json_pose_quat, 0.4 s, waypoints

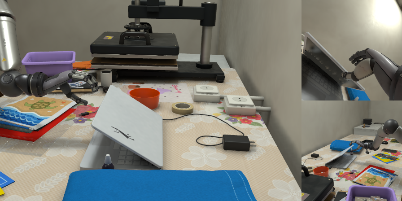R 382 -620 144, 61 -52 -60, 45 -39 80, 40, tips 13 13 105, 17 66 105, 4 66 105, -10 66 102. Camera 5 -1340 430, 59 72 -35, 78 -63 2
{"arm": {"position": [0.382, -0.620, 0.144], "rotation": [0.406, 0.814, 0.371, 0.187], "gripper": 0.040, "thumb": [0.013, 0.013, 0.105], "index": [0.017, 0.066, 0.105], "middle": [0.004, 0.066, 0.105], "ring": [-0.010, 0.066, 0.102]}}

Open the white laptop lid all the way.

{"arm": {"position": [0.397, -0.634, 0.131], "rotation": [0.407, 0.813, 0.372, 0.186], "gripper": 0.030, "thumb": [0.013, 0.019, 0.105], "index": [0.017, 0.061, 0.106], "middle": [0.004, 0.062, 0.106], "ring": [-0.010, 0.061, 0.102]}}
